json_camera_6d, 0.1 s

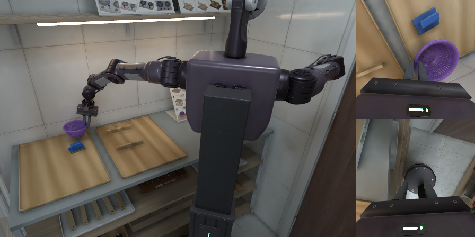R 376 86 1246, -2 88 48, 74 33 -58, 42. L -544 35 1417, -23 86 45, -97 -15 -21, 11. Base. Camera 823, 2 -88 -48
{"right": {"position": [0.376, 0.086, 1.246], "rotation": [0.668, -0.347, 0.658, 0.744, 0.329, -0.581], "gripper": 0.042}, "left": {"position": [-0.544, 0.035, 1.417], "rotation": [0.110, 0.481, -0.870, -0.966, -0.153, -0.207], "gripper": 0.011}, "base": [0.000, 0.000, 0.000]}

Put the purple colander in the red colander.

{"right": {"position": [0.376, 0.086, 1.245], "rotation": [0.668, -0.348, 0.658, 0.744, 0.331, -0.581], "gripper": 0.042}, "left": {"position": [-0.503, 0.014, 1.412], "rotation": [-0.011, 0.480, -0.877, -0.973, -0.209, -0.102], "gripper": 0.000}, "base": [0.000, 0.000, 0.000]}
